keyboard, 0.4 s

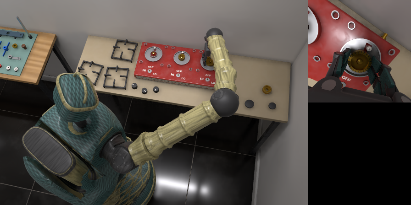R 208 1584 964, 0 100 -1, 100 0 5, 58. Base. Camera 2482, -7 91 41, 100 8 0

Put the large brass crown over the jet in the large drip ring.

> d1 f1 z12
